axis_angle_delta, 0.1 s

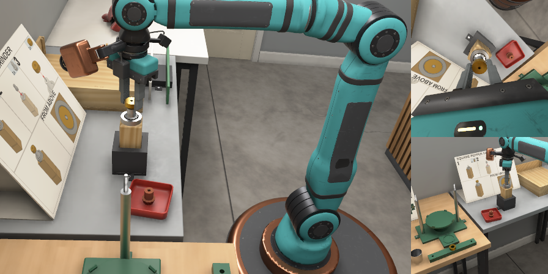R 625 14 192, 0 0 -100, -72 69 0, 31. Camera 644 882 724, -19 -79 -58, -98 15 12

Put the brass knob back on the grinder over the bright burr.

position: 0.0 0.0 -0.1; rotation: 0.00 0.00 -1.00 34.0; gripper: 0.0
